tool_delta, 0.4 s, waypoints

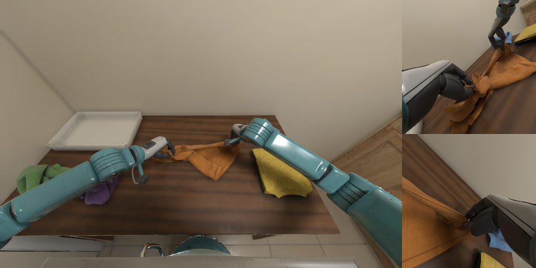R 156 493 381, 0 100 3, 0 -3 100, 0, tips 17 44 122, 22 57 125, 4 53 124. L -123 460 297, 31 92 21, -42 34 -84, 0, tips 13 -49 121, 22 -54 125, 2 -54 124. Base. Head 0 49. Camera 1354, 0 75 66, 100 0 0

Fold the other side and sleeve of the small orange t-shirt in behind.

R500493502493500500500t503530483i497475488m501490495 L514536521503488519500t506474485i497522488m503512494 B500500500 E501500
